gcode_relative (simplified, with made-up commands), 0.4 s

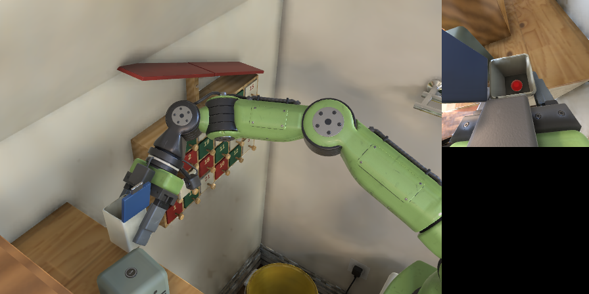R 550 249 1205, -4 81 -59, 99 -5 -14, 60. Camera 102 579 1846, 45 -62 -64, -80 -59 0

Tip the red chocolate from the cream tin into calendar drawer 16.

G91 G1 X6.2 Y-19.6 Z-6.8 A2.2 B9.2 C-12.5 S49.6
